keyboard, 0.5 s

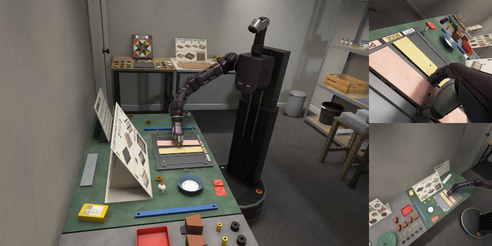R 18 735 1175, -4 100 1, 19 1 -98, 44, tips 13 11 105, 20 67 105, 5 67 105, -8 35 47, -18 35 43. Base. Camera 765, 3 46 89, 100 -7 0

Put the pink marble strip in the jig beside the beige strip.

> d2 r1 w1 x15 thumb -1 -11 4 index 0 6 1 middle 0 6 2 ring -1 1 0
